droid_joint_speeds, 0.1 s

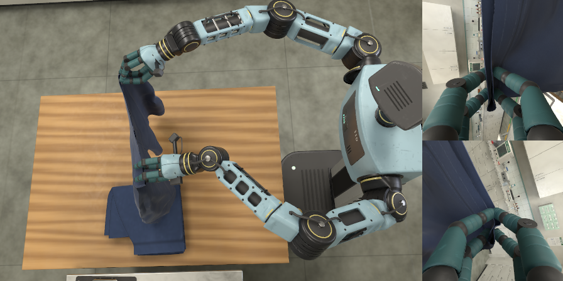R joints 99 28 -80 53 82 -36 32, 795 -167 1340, 87 35 -34, 45 -29 85, 0, tips 19 -3 130, 19 6 133, -19 5 133, -19 -7 133. L joints 122 23 -117 77 54 -50 82, 740 130 1331, 94 6 -34, -34 -7 -94, 0, tips 20 7 131, 19 -8 133, -19 -9 132, -19 5 132. Torso joints 802. Base. Camera 499 382 2420, 4 -30 -95, -100 2 -5

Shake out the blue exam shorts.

[0.00, 0.00, 0.00, 0.00, 0.00, 0.00, 0.00, 1.00, 0.000, 0.000, 0.000, 0.000, 0.000, 0.000, 0.000, 0.000, 0.000, 0.000, 0.000, 0.000, 0.00, 0.00, 0.00, 0.00, 0.00, 0.00, 0.00, 1.00, 0.000, 0.000, 0.000, 0.000, 0.000, 0.000, 0.000, 0.000, 0.000, 0.000, 0.000, 0.000, 0.000, 0.000, 0.000, 0.00]
